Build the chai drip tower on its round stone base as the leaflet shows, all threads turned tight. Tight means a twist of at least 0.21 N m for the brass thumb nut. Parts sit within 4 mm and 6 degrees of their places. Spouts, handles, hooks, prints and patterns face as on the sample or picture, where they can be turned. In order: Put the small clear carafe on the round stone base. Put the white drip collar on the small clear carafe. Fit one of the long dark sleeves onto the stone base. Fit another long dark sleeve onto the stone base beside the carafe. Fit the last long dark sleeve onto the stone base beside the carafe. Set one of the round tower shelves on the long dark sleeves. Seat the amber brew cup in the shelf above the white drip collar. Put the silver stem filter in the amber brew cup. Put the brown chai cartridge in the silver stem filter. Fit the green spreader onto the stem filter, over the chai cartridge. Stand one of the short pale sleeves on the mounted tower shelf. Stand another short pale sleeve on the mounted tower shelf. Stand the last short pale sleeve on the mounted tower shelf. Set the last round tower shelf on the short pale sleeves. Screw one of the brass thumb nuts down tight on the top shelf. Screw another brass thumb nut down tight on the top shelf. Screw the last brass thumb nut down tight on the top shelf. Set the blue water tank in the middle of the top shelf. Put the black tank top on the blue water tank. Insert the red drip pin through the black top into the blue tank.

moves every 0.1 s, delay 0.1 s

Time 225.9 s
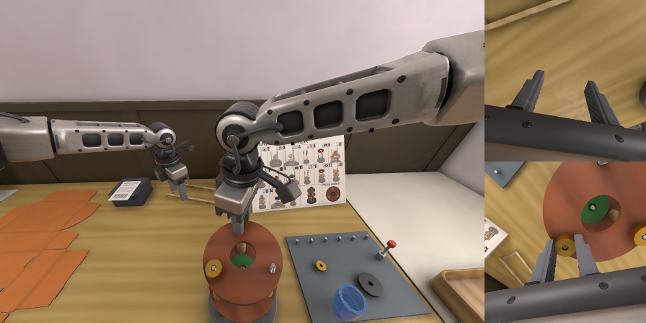C533 R499578303500600500452500412026e565503282 L444602350500600500574500433058e399527297

R500500499500554500500
R500500499500553500500
R500500499500553500500
R500500499500553500500
R500500499500553500500e487484489
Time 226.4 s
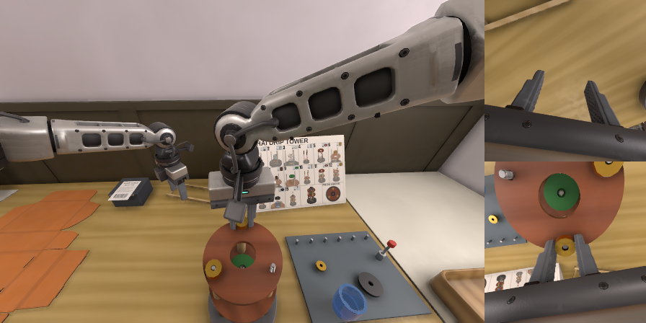C533 R499578303500600500400500505026e559494277 L444602350500600500574500433058e399527297

R500500499500553501500
R500500499500553501500
R500500499500553500500
R500500499500553500500
R500500499500553500500
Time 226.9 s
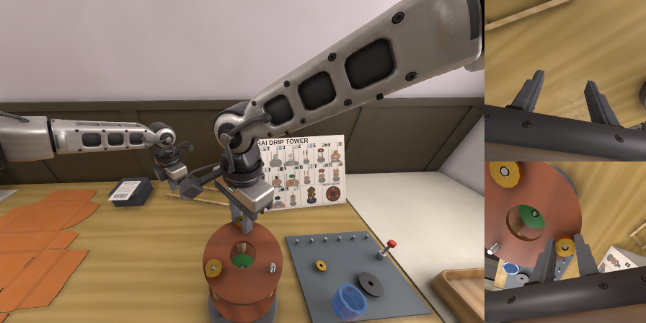C533 R499578303500600500442500582026e553487271 L444602350500600500574500433058e399527297

R500500499500553500500
R500500499500550500500
R500500499501531500500
hold
R500500499500501500500
